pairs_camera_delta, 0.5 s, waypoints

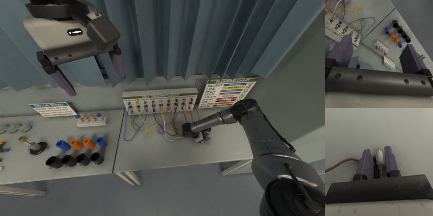R 312 204 762, 87 35 36, -1 74 -68, 24. L -144 -67 234, 0 67 74, -76 48 -44, 94. Base. Camera 725, 0 -67 -74

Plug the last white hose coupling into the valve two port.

R: position x=+1 y=+2 z=+2 rotation rx=+0.0 ry=-0.3 rz=-0.4 grip=-24 | L: position x=+0 y=+0 z=+0 | base forward=+0 left=+0 turn_left=+0.0
